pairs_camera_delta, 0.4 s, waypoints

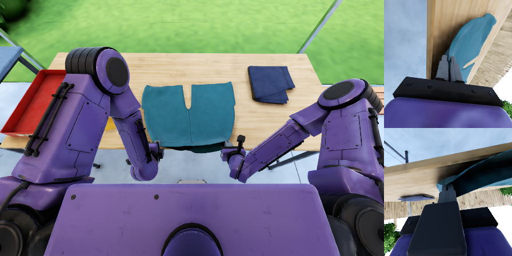R 174 78 705, 0 -33 94, -100 1 0, 2. L -169 78 705, 0 -33 94, 0 -94 -33, 7. Base. Head 0 64. Camera 733, 0 -44 -90

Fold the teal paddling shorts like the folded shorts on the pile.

R: position x=+1 y=+21 z=+10 rotation rx=+3.1 ry=+0.2 rz=+0.4 grip=-2 | L: position x=-1 y=+14 z=+15 rotation rx=+3.6 ry=+0.0 rz=+0.1 grip=-1 | base forward=+0 left=+0 turn_left=+0.0 | head pan=+0.0 tilt=-0.1
